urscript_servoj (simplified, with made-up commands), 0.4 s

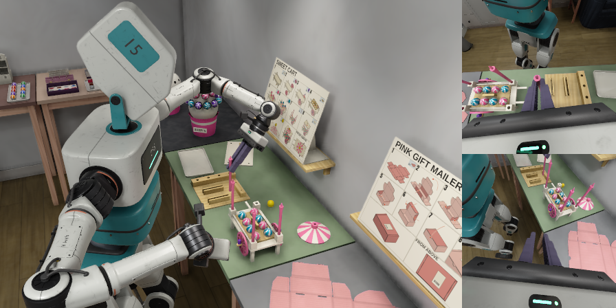R joints 119 84 -118 125 -55 63 -55, 346 -201 212, 3 65 -76, 100 -4 0, 20. L joints 106 58 -114 91 132 -98 -117, 356 276 186, -52 -34 -79, -55 84 0, 8. Torso joints 373. Base. Camera 481 -1050 1054, -8 85 -52, 99 10 1
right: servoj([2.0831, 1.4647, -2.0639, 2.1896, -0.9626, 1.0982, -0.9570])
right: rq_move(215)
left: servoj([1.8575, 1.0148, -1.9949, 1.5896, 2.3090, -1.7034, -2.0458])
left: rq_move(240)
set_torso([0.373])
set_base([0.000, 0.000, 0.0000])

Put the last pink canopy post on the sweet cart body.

right: servoj([2.0825, 1.4644, -2.0642, 2.1887, -0.9619, 1.0983, -0.9581])
left: servoj([1.8394, 0.9450, -1.9407, 1.4833, 2.3874, -1.5758, -1.7941])
left: rq_move(255)
set_base([0.000, 0.000, -0.0002])
